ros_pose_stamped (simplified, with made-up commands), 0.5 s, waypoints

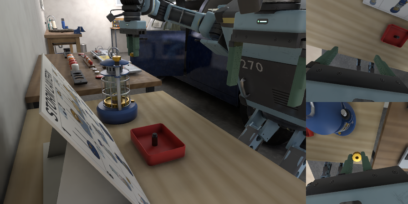R 458 -338 219, 0 0 -100, 23 -97 0, 25. L 476 242 238, 0 0 -100, 0 -100 0, 110. Base. Camera 808 465 349, -45 -82 -36, -88 48 0
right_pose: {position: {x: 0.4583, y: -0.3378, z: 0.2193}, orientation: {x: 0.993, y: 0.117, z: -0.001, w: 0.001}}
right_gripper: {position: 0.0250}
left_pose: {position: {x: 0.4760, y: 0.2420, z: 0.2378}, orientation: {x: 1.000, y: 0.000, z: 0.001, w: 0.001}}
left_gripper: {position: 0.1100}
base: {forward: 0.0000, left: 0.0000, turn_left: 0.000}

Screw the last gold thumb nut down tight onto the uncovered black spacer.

right_pose: {position: {x: 0.4737, y: -0.3342, z: 0.2887}, orientation: {x: 0.952, y: 0.305, z: -0.003, w: -0.001}}
right_gripper: {position: 0.0000}
left_pose: {position: {x: 0.4760, y: 0.2416, z: 0.2382}, orientation: {x: 1.000, y: 0.000, z: 0.001, w: 0.001}}
